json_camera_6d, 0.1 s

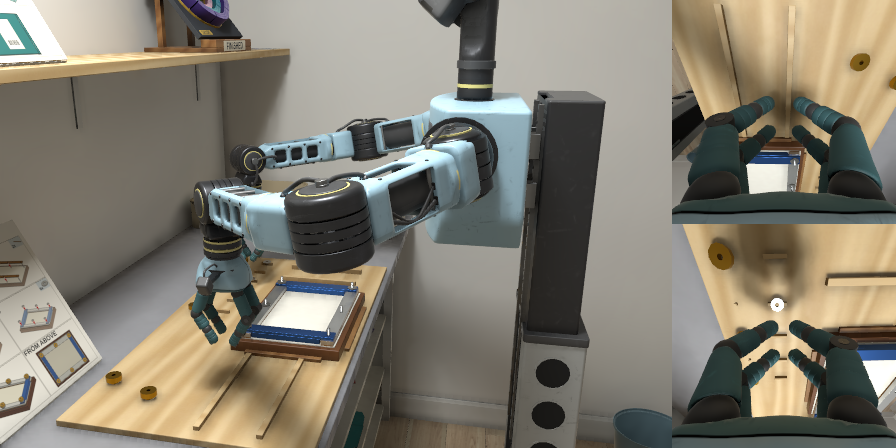R -200 69 1477, 0 97 23, 98 5 -21, 10, tips 19 -13 132, 19 13 131, -19 13 131, -19 -13 131. L -177 175 1028, 0 96 29, -98 -6 20, 19, tips 18 17 131, 19 -18 131, -19 -17 131, -19 17 131. Base. Camera 1403, 0 -96 -29
{"right": {"position": [-0.200, 0.069, 1.477], "rotation": [0.218, -0.226, 0.949, 0.976, 0.051, -0.212], "gripper": 0.010, "thumb": [0.019, -0.013, 0.132], "index": [0.019, 0.013, 0.131], "middle": [-0.019, 0.013, 0.131], "ring": [-0.019, -0.013, 0.131]}, "left": {"position": [-0.177, 0.175, 1.028], "rotation": [-0.205, 0.284, -0.937, -0.979, -0.059, 0.196], "gripper": 0.019, "thumb": [0.018, 0.017, 0.131], "index": [0.019, -0.018, 0.131], "middle": [-0.019, -0.017, 0.131], "ring": [-0.019, 0.017, 0.131]}, "base": [0.000, 0.000, 0.000]}

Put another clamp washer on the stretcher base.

{"right": {"position": [-0.208, 0.098, 1.490], "rotation": [0.211, -0.230, 0.950, 0.977, 0.063, -0.202], "gripper": 0.010, "thumb": [0.019, -0.013, 0.132], "index": [0.019, 0.014, 0.131], "middle": [-0.019, 0.013, 0.131], "ring": [-0.019, -0.013, 0.131]}, "left": {"position": [-0.176, 0.175, 1.028], "rotation": [-0.205, 0.285, -0.936, -0.979, -0.059, 0.196], "gripper": 0.019, "thumb": [0.018, 0.018, 0.131], "index": [0.019, -0.018, 0.131], "middle": [-0.019, -0.017, 0.131], "ring": [-0.019, 0.017, 0.132]}, "base": [0.000, 0.000, 0.000]}
